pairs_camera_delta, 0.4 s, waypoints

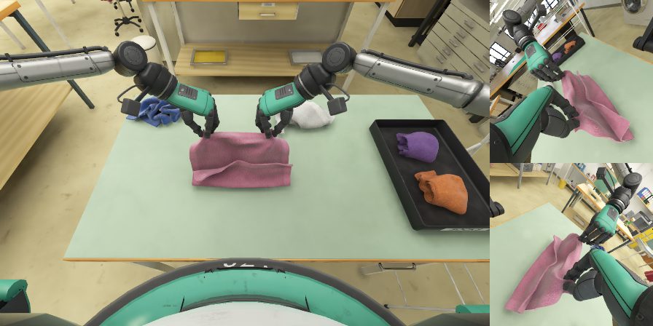R 65 -80 534, -5 54 84, -100 -3 -4, 0, tips 16 35 125, 22 49 125, 6 50 126, -13 46 122, -28 49 109. L -102 -80 534, 5 54 84, -100 4 4, 0, tips 16 -35 125, 21 -50 126, 8 -49 125, -13 -47 121, -28 -49 109. Base. Head 0 54. Camera 1371, 0 -54 -84

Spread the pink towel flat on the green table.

R: position x=+0 y=+23 z=-56 rotation rx=-0.3 ry=-0.1 rz=-0.1 thumb thumb_x=+5 thumb_y=+42 thumb_z=-23 index index_x=-4 index_y=-23 index_z=-12 middle middle_x=-1 middle_y=-12 middle_z=-7 ring ring_x=+0 ring_y=+1 ring_z=+0 little little_x=+0 little_y=+0 little_z=+0 | L: position x=+1 y=+22 z=-57 rotation rx=-0.3 ry=+0.1 rz=+0.0 thumb thumb_x=+5 thumb_y=-42 thumb_z=-23 index index_x=-3 index_y=+25 index_z=-13 middle middle_x=-2 middle_y=+11 middle_z=-7 ring ring_x=+0 ring_y=+0 ring_z=+0 little little_x=+0 little_y=+0 little_z=+0 | base forward=+0 left=+0 turn_left=+0.0
